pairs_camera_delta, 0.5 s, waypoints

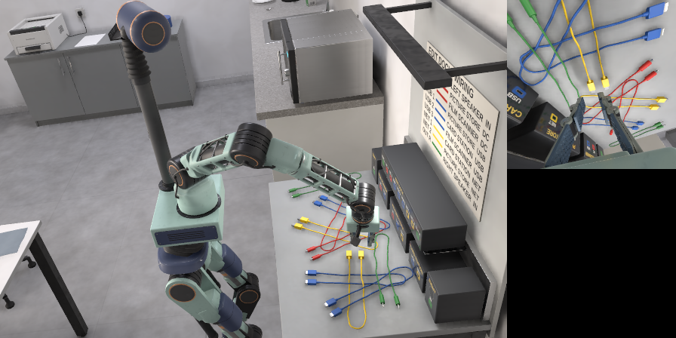R 351 230 1513, 19 54 82, -98 1 22, 32. Base. Camera 1160, -13 -82 -55

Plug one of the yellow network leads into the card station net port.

position x=+5 y=+51 z=+37 rotation rx=-0.7 ry=-0.1 rz=-0.2
